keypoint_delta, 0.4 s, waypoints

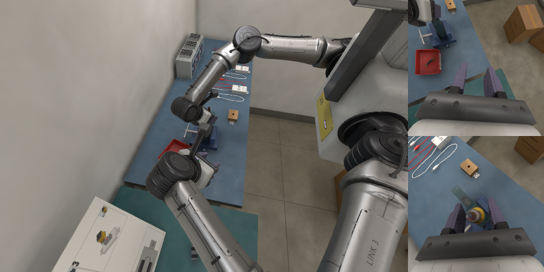R 43 569 565, 55 67 49, 67 0 -74, 46. L 28 456 266, 49 67 56, 75 0 -66, 36. Base. Camera 735, 3 78 62, 100 -3 0

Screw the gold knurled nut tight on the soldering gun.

R567500472337499507381500611 L500500500 B500500500
